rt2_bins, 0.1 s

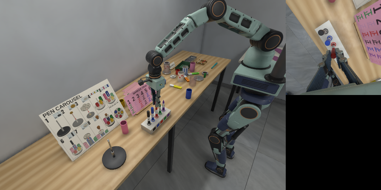R 393 508 923, 0 0 -100, 97 -26 0, 16. Base. Camera -34 1035 1491, 57 -57 -60, -74 -66 -8

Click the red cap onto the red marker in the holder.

0 128 128 124 128 128 128 255 128 128 128
